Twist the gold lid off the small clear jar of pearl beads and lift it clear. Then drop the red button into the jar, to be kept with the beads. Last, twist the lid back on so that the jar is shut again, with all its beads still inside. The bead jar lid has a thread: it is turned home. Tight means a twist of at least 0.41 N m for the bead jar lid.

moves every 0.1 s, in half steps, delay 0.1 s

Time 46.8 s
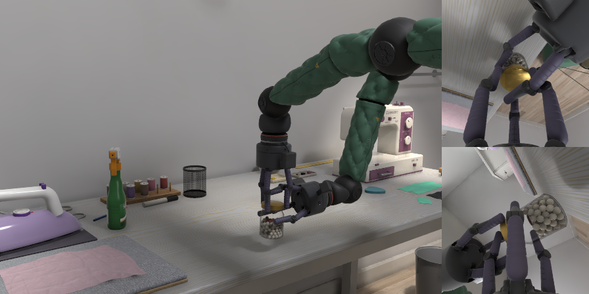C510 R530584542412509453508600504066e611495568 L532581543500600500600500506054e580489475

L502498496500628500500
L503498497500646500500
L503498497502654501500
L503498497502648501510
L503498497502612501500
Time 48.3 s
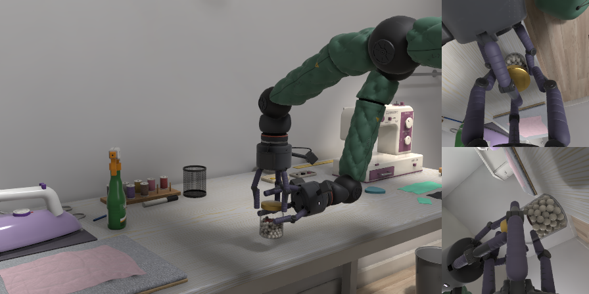C510 R530584542412509453508600504066e611495568 L532581543500600500568500427064e579489475

L501496498502354501500
L502496496500392500500
L502496496500436500500
hold
L503496497500490500478
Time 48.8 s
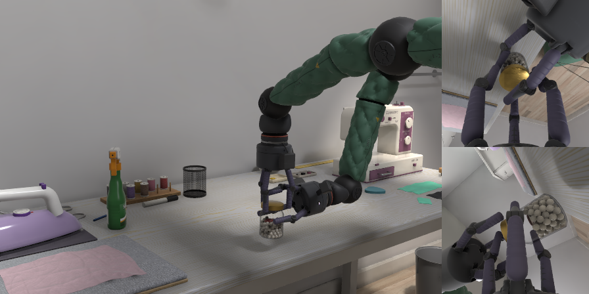C510 R530584542412509453508600504066e611495568 L532581543500600500600500502064e580489475

hold
hold
hold
hold
hold
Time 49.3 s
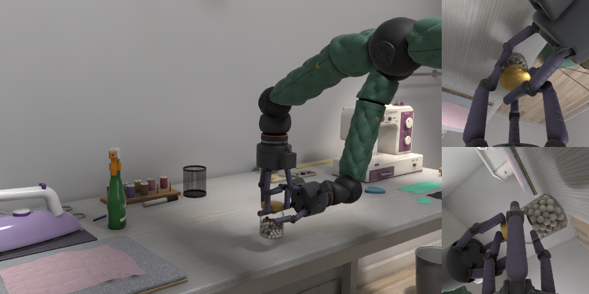C510 R530584542412509453508600504066e611495568 L532581543500600500600500507055e580489475

L502498496500508500500
L502498496500546500500
L502498496500592500500
L502498496500628500500
L502498495500646500500
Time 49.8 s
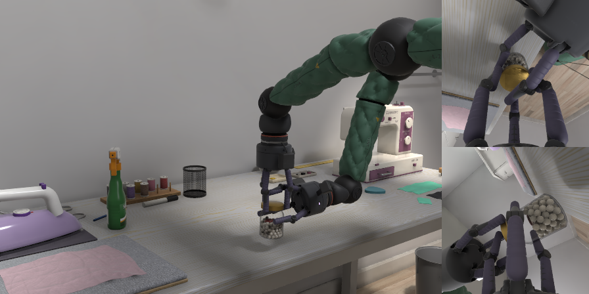C510 R530584542412509453508600504066e611495568 L532581543500600500599500488054e580489475

L504498495500652500500
L503498497500646500510
L503498497502610501500
hold
hold
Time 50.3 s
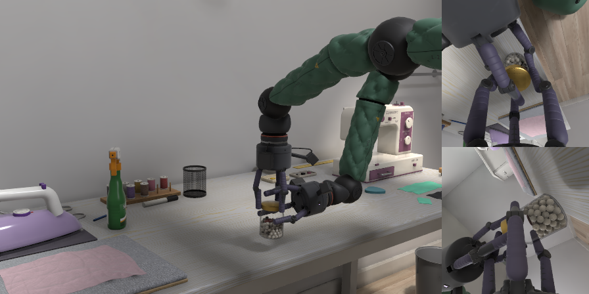C510 R530584542412509454508600505066e611495567 L532581543500600499549500413054e579489476

hold
hold
L501496498500494500500
L501496498500454500500
L501496498500408500500
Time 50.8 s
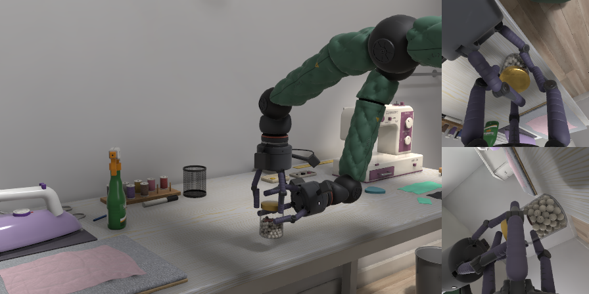C510 R530584542412509453508600504066e611495568 L532581543500600500538500408064e579488475

L502496496500372500500
L503496497500354500500
L502494496502348501500
L503496497502354501500
L502496496502392501500
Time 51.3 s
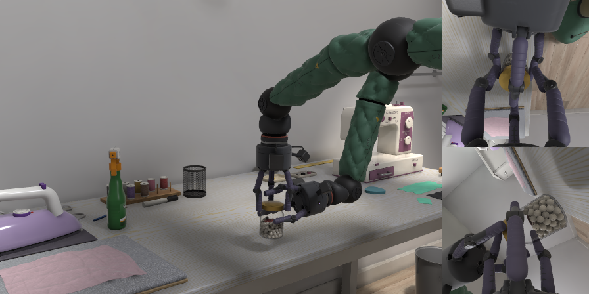C510 R530584542412509453508600504066e611495568 L532581543500600500592500460064e579489475

L502496496500436500500
hold
L503496497500492500478
L503496497500498500500
hold
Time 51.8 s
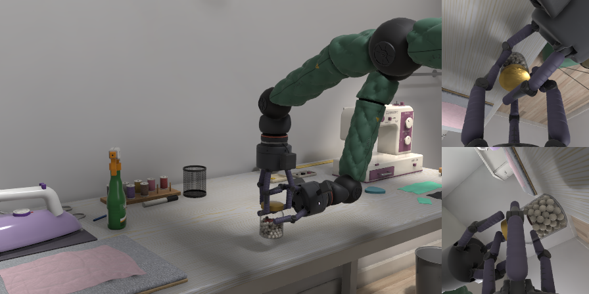C510 R530584542412509453508600504066e611495568 L532581543500600500600500506064e580490475

hold
hold
hold
L502496496500508500500
L502498496500542500500
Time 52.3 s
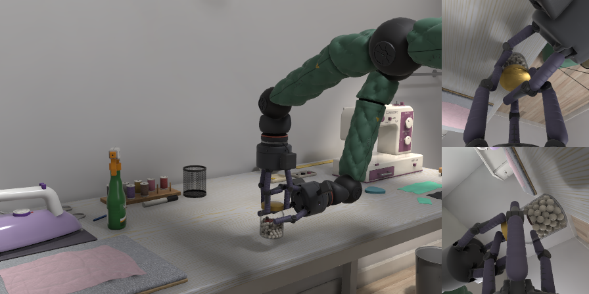C510 R530584542412509453508600504066e611495568 L532581543500600500600500506054e580490475

L502498496500582500500
L503498497500606500500
L503498497500612500500
L503498497500598500500
L503498497500584500500
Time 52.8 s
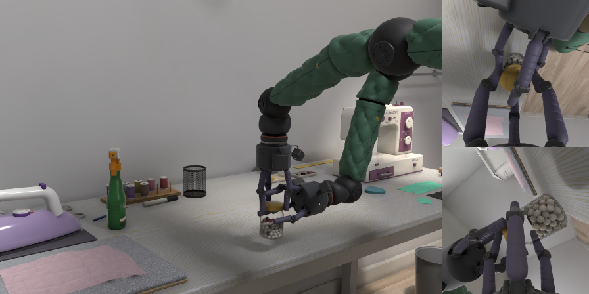C510 R530584542412509454508600505066e611495568 L532581543500600500592500460054e579489475

L503498497500568500500
L503496497502556501500
L503496497502548501500
L503496497502542501500
L503496497502538501500
